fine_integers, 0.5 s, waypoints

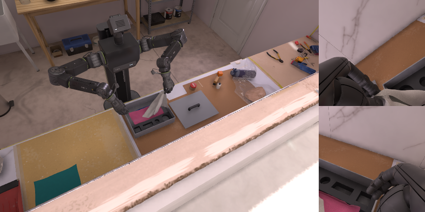R 516 -165 182, 1 50 -86, 100 -1 0, 35, tips 12 15 105, 18 63 105, 3 63 105, -10 64 102, -23 65 92. L 551 115 237, 1 -8 -100, -100 -4 -1, 0, tips 12 -32 105, 19 -43 106, 3 -42 106, -11 -38 102, -23 -40 92. Base. Camera 1190 -386 1248, -46 33 -83, 50 86 7
51552,-16531,18192,-19396,-19108,-5245,3537,1220,1542,10469,1761,6337,10549,301,6340,10533,-1048,6387,10245,-2317,6535,9214,55135,11520,23747,22231,-21421,967,0,1237,-3230,10522,1900,-4280,10576,336,-4176,10572,-1091,-3807,10247,-2270,-4008,9212,0,0,0

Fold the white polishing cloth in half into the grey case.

51560,-16509,18194,-19395,-19108,-5246,3562,1234,1516,10470,1757,6344,10546,305,6347,10529,-1045,6396,10243,-2311,6554,9212,55398,8887,29292,21734,-21849,1416,0,1380,-4665,10030,1730,-3446,10284,336,-3775,10372,-1090,-3850,10211,-2269,-4049,9208,3,-12,-1
